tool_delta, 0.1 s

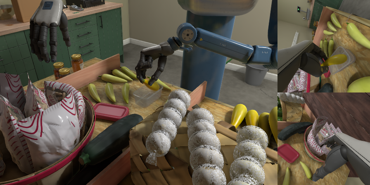R -321 313 838, 0 100 0, -11 0 -99, 136, tips 21 -15 175, 30 148 177, 6 149 178, -18 150 173, -40 147 146. L 31 498 910, -32 82 -47, 82 0 -57, 20, tips 20 -45 177, 34 -88 178, 8 -84 177, -14 -60 79, -31 -59 72. Camera 1467, -1 53 85, 100 2 0

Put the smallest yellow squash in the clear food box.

R500500500500500500500 L515500517500499500485t504472490i498514496m500511496r499499500l501500500
